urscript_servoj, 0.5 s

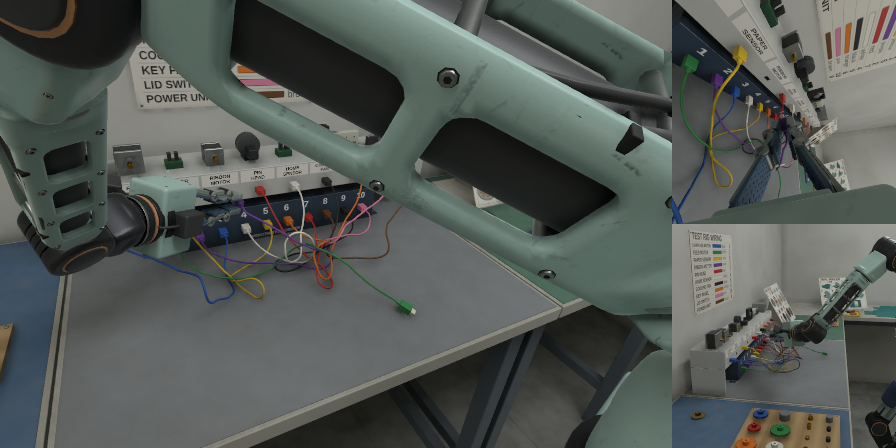R joints -43 62 -25 87 -64 59 52, 654 1 957, 45 -84 -29, 9 -28 96, 11. Torso joints 371. Base. Camera 86 258 1263, 66 -58 -49, -63 -77 6
servoj([-0.7475, 1.0738, -0.4450, 1.5241, -1.1231, 1.0366, 0.9117])
rq_move(235)
set_torso([0.371])
set_base([0.000, 0.000, 0.0000])

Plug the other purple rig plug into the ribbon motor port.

servoj([-0.7275, 1.3984, -0.5184, 1.2109, -1.1709, 1.2207, 0.9122])
rq_move(255)
